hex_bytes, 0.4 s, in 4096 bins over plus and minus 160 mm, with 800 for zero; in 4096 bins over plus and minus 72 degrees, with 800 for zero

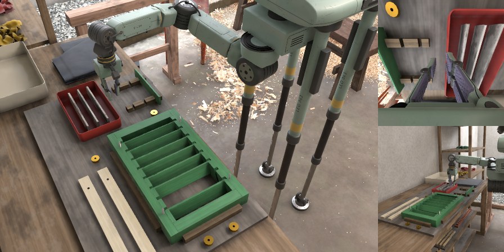R -290 874 1059, -1 100 0, -85 -1 -52, 22. Base. Camera 981, 0 71 71, 100 0 0

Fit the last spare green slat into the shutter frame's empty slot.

7D93687F6800800800D09800800800
